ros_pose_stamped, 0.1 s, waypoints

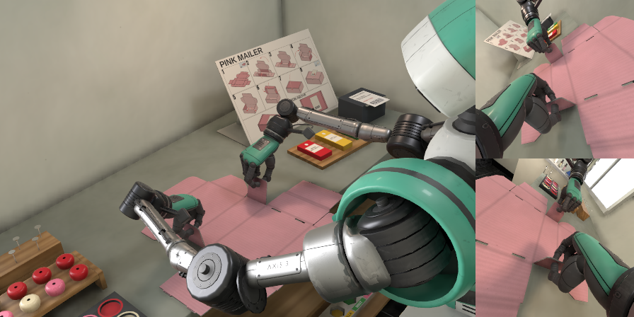R 608 -110 45, 2 18 -98, 17 97 18, 0, tips 17 35 106, 20 50 106, 6 45 63, -10 43 56, -22 41 51. L 609 122 43, 2 -17 -98, -17 97 -17, 0, tips 17 -36 106, 19 -50 107, 6 -45 62, -10 -43 56, -22 -41 51. Base. Camera -194 723 808, 62 -60 -50, -73 -68 -9
right_pose: {position: {x: 0.6082, y: -0.1103, z: 0.0447}, orientation: {x: 0.087, y: 0.992, z: 0.090, w: 0.004}}
right_gripper: {position: 0.0000}
right_thumb: {thumb_x: 0.0166, thumb_y: 0.0355, thumb_z: 0.1059}
right_index: {index_x: 0.0197, index_y: 0.0500, index_z: 0.1063}
right_middle: {middle_x: 0.0063, middle_y: 0.0453, middle_z: 0.0626}
right_ring: {ring_x: -0.0101, ring_y: 0.0431, ring_z: 0.0559}
right_little: {little_x: -0.0218, little_y: 0.0414, little_z: 0.0513}
left_pose: {position: {x: 0.6087, y: 0.1215, z: 0.0432}, orientation: {x: -0.085, y: 0.993, z: -0.087, w: 0.005}}
left_gripper: {position: 0.0000}
left_thumb: {thumb_x: 0.0167, thumb_y: -0.0361, thumb_z: 0.1062}
left_index: {index_x: 0.0194, index_y: -0.0504, index_z: 0.1070}
left_middle: {middle_x: 0.0063, middle_y: -0.0453, middle_z: 0.0625}
left_ring: {ring_x: -0.0100, ring_y: -0.0430, ring_z: 0.0559}
left_little: {little_x: -0.0218, little_y: -0.0415, little_z: 0.0513}
base: {forward: 0.0000, left: 0.0000, turn_left: 0.000}

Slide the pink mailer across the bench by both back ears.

right_pose: {position: {x: 0.6059, y: -0.1103, z: 0.0443}, orientation: {x: 0.088, y: 0.992, z: 0.091, w: 0.004}}
right_thumb: {thumb_x: 0.0196, thumb_y: 0.0426, thumb_z: 0.1039}
right_index: {index_x: 0.0215, index_y: 0.0419, index_z: 0.0996}
right_middle: {middle_x: 0.0062, middle_y: 0.0453, middle_z: 0.0631}
right_ring: {ring_x: -0.0102, ring_y: 0.0434, ring_z: 0.0556}
right_little: {little_x: -0.0214, little_y: 0.0414, little_z: 0.0513}
left_pose: {position: {x: 0.6074, y: 0.1219, z: 0.0424}, orientation: {x: -0.090, y: 0.992, z: -0.087, w: 0.004}}
left_gripper: {position: 0.0012}
left_thumb: {thumb_x: 0.0195, thumb_y: -0.0449, thumb_z: 0.1028}
left_index: {index_x: 0.0217, index_y: -0.0406, index_z: 0.1002}
left_middle: {middle_x: 0.0063, middle_y: -0.0453, middle_z: 0.0624}
left_ring: {ring_x: -0.0101, ring_y: -0.0433, ring_z: 0.0556}
left_little: {little_x: -0.0214, little_y: -0.0415, little_z: 0.0513}
